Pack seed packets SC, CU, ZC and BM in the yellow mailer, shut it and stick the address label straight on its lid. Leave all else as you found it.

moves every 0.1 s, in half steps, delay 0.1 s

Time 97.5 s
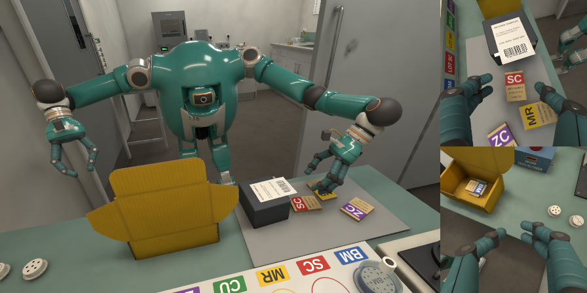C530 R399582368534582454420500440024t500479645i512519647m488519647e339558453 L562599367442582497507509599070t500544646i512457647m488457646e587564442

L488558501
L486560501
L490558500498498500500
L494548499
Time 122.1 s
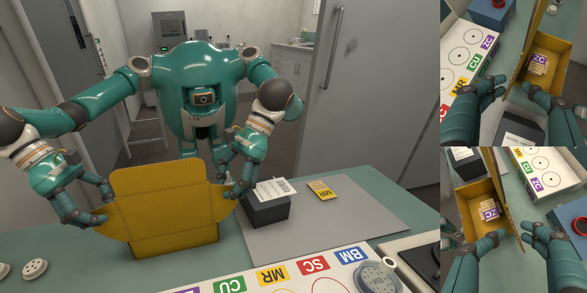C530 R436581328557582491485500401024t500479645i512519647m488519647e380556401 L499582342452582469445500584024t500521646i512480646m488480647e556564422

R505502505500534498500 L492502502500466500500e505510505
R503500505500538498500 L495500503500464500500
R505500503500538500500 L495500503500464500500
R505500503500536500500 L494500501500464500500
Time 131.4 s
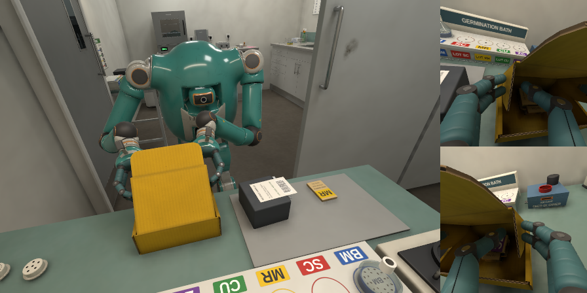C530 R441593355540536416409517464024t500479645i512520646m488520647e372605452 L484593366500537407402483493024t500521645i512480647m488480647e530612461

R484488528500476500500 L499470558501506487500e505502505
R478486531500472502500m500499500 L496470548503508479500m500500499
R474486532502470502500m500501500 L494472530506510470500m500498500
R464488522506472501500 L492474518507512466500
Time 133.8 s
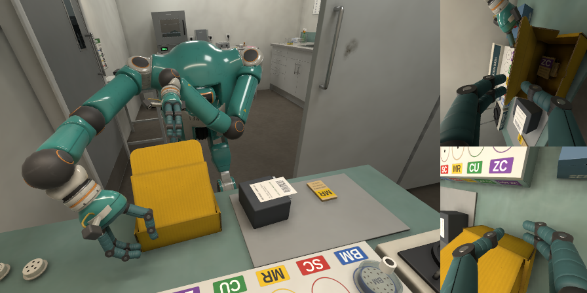C530 R455602324553585498422547458030t500476645i512523646m488523646e397557395 L463565378515549414477586545024t500521645i512480647m488481646e508589438

R544520515504498501500 L478492484504508481500
R526510508 L488496492502506489500
R511504504 L495498497
hold
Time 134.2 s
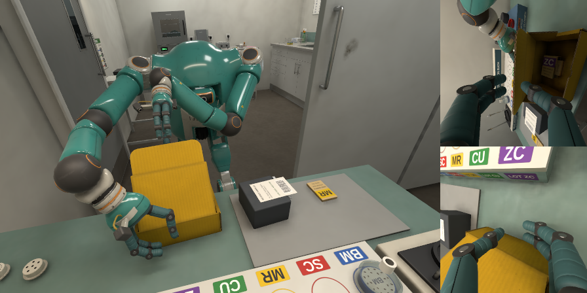C530 R463605327552585501423548458030t500476645i512523646m488523646e402560394 L459564375517548414490588547024t500521645i512480647m488481646e505584435

L500500500500500500500
hold
R504506507502498500500 L501502496502498502500
R512512516502496500500 L502504491506494501500
R519516522500496498500 L503508487508494500500
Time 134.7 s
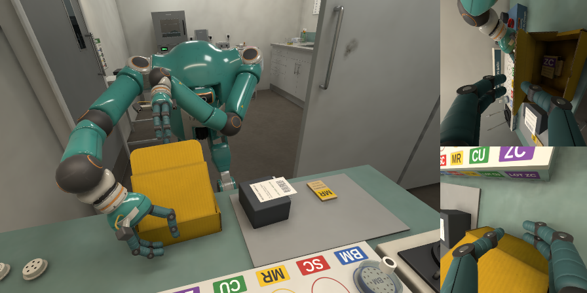C530 R464606328552585502423548458030t500476645i512523646m488523646e402560395 L459564374518550415489587548024t500521645i512480647m488481646e505583435

R520516526500494498500 L505512485509494502500
R518514525 L507516484
R515512521502496500500 L505518487t500499500i500502500m500501500
R508508517 L505518487500498500500t500498500
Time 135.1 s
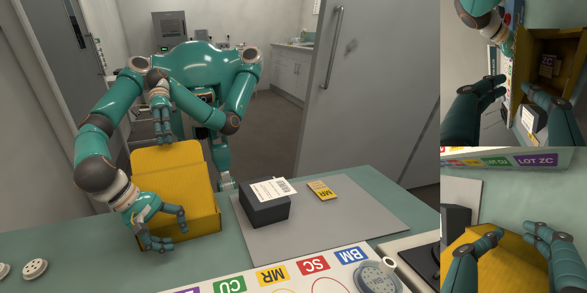C530 R468609333553585503425549455030t500476645i512523646m488523646e401564396 L460567371520554418487584552024t500521645i512480647m488481646e504582435

R502504516 L503518487t500499500i500501500m500500501
R498502511 L502512491489500496500t500496500i500505500m500504500
L500506498476500493500t500496500i500505500m500505500e527516500
L500504502467500491500t500496500i500505500m500505500
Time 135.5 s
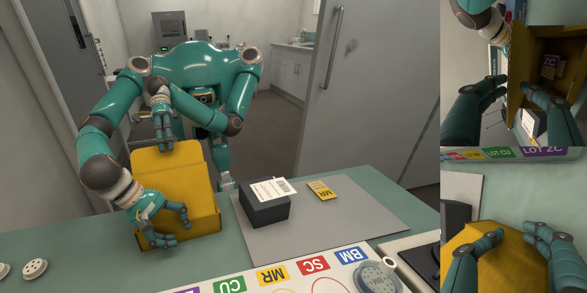C530 R469610336553585504425549455030t500476645i512523646m488523646e399566397 L461570369522548415488588547018t500518645i512483647m488483647e506585435

L500504500465500491500t500496500i500505500m500505500
L500502500465500491500t500496500i500505500m500505500
L498502500465500491500t500496500i500505500m500505500
L498506502465500489500t500496500i500505500m500505500
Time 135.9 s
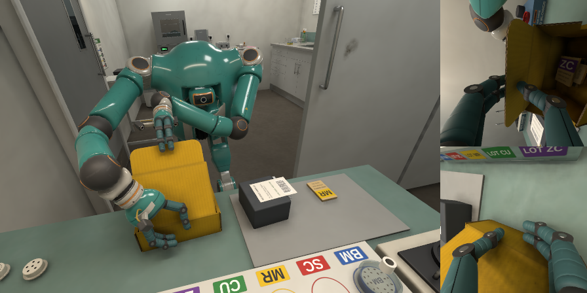C530 R469610336553585504425549455030t500476645i512523646m488523646e399566397 L461570369525523406494597523007t500513645i512489647m488489647e512588436

L499510504465500489500t500501500i500501500m500503500
L499512506465500491500t500494497i500506497m500505497e527506500
L497514507465500491500t500487494i500511495m500510495
L497514507465500491500t500481490i500516492m500515492
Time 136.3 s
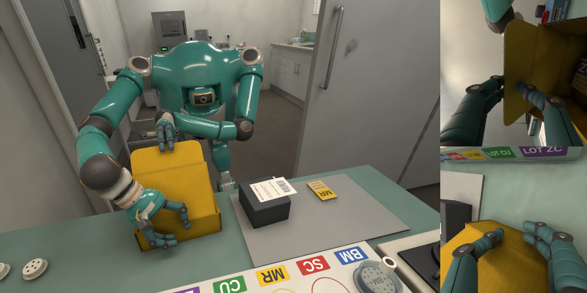C530 R469610336553585504425549455030t500476645i512523646m488523646e399566397 L460572370525493404502600493005t500512645i512490647m488490647e518591436

L497516507465502489500t500482491
L497516507463502490500m500514494
L499516504463500490500t500483492
L498516502465500489500
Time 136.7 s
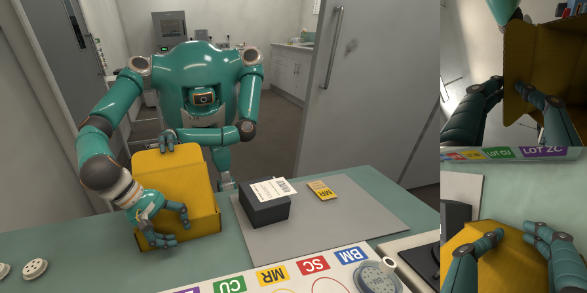C530 R469610336553585504425549455030t500476645i512523646m488523646e399566397 L460575372523466409509594467003t500511644i512491646m488491646e520592437

L500516502465500491500e493494495
L500516500463500492500
L500516498463500490500
L500518502
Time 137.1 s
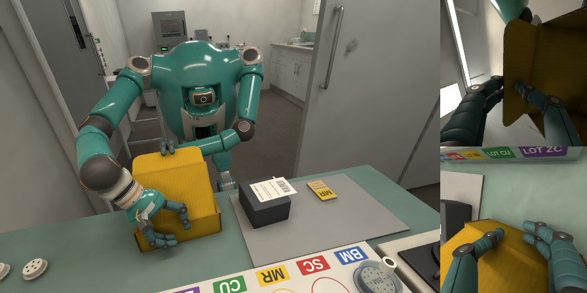C530 R469610336553585504425549455030t500476645i512523646m488523646e399566397 L460577372521445419514583446003t500511644i512491646m488491646e519592437

L499518506498500498500
Rt500500501 L499522506511500504500
L499522504520500506500
L501524504524500507500t500487494i500515493m500514493
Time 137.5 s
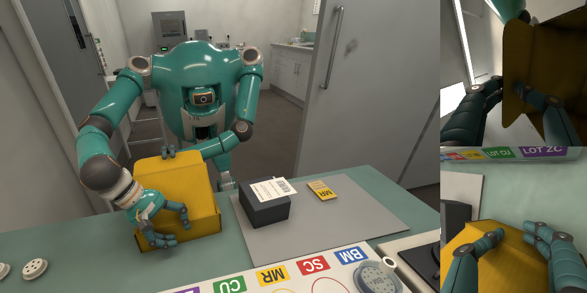C530 R469610336553585504425549455030t500476646i512523646m488523646e399566397 L459581373520444419513583446000t500508643i512491646m488491646e517593439

L502526500526500506500
L503526495530498506500
L503522493530498506500
L505520493530500508500e507506503
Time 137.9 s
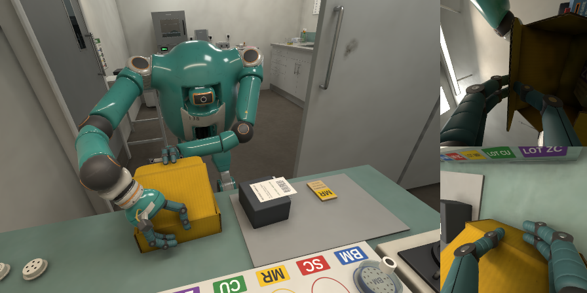C530 R469610336553585504425549455030t500476646i512523646m488523646e399566397 L459586374523462410509593463000t500507643i512492646m488492645e518596441

L504518491530500508500
Rt500499499 L504514491530500508500
L504512491528500508500
L505510493522500505500
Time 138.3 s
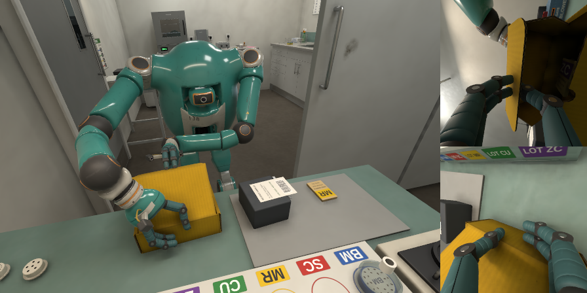C530 R469610336553585504425549455030t500476645i512523646m488523646e399566397 L459589373524483404504599483000t500509644i512493645m488493645e519597442

Lt500486492i500512495m500512496
hold
hold
L503512497511498502500
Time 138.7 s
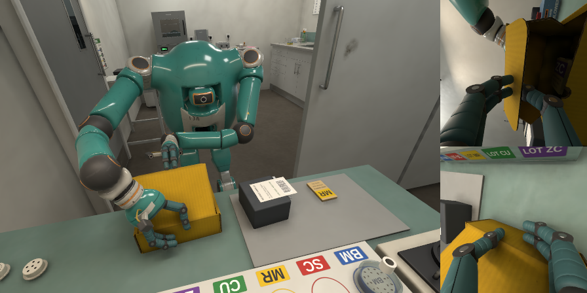C530 R469610336553585504425549455030t500476645i512523646m488523646e399566397 L459589374524488404502599488000t500509645i512493645m488492645e519598443

L502516502517498502500t500489494i500510496m500509497
Rt500498501m500500501 L502520500519500504500t500496498i500503499m500503499
L505524495522500505500t500501500i500499500m500499500
L505524493528500506500t500502500i500499500m500499500
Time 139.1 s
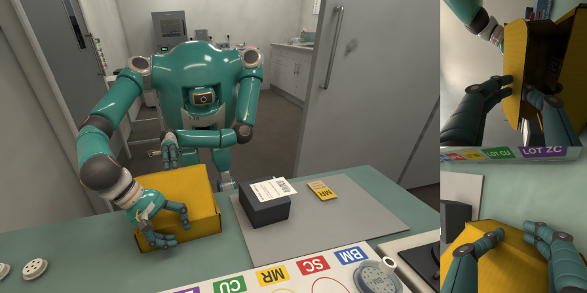C530 R469610336553585504425549455030t500476645i512523646m488524647e399566397 L459592375524499403500600499005t500511645i512489646m488489646e518599444

Rm500499500 L505522495532500507500t500500499e497502503
L505522493535500509500t500499499i500503499m500502499e496500501
L506522490537500508500t500502499i500500499m500500499e492500502
L508522490537500508500t500502498i500499499m500499499e490500502
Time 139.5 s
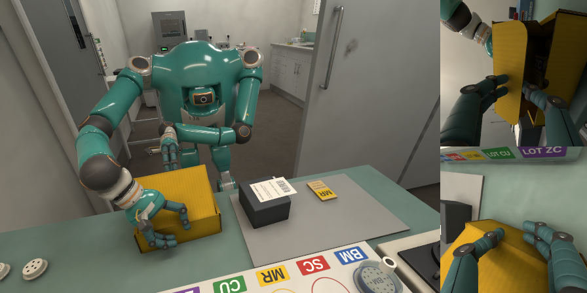C530 R469610336553585504425549455030t500476646i512523646m488524647e399566397 L459595375524521405495598520021t500520647i512482647m488482646e516599445

Rm500498499 L508518490537500508500t500501497i500499499m500499499e490498500
L506512490537500508500
Rm500499499 L505506495533500509500m500499500
L503506497528498508500t500500501i500499501m500498501
